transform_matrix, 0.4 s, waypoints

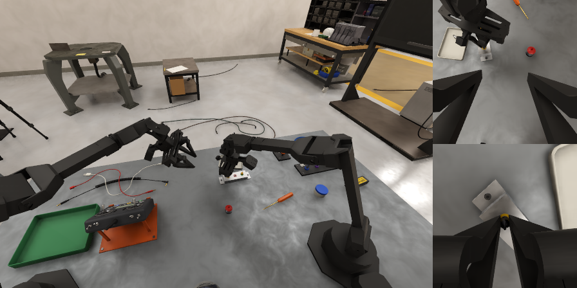R 422 -155 37, 0 -1 -100, 84 -54 1, 9. L 377 -3 203, -10 -61 -79, -98 18 -2, 50. Camera -77 -14 676, 74 -13 -66, -17 -99 0
right matrix: 0.539 0.843 0.005 0.422 0.843 -0.539 -0.007 -0.155 -0.004 0.008 -1.000 0.037; gripper: 0.009
left matrix: -0.158 -0.983 -0.097 0.377 -0.772 0.184 -0.608 -0.003 0.615 -0.021 -0.788 0.203; gripper: 0.050

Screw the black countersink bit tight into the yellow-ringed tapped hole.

right matrix: 0.545 0.838 0.005 0.421 0.838 -0.545 -0.007 -0.155 -0.003 0.008 -1.000 0.037; gripper: 0.024
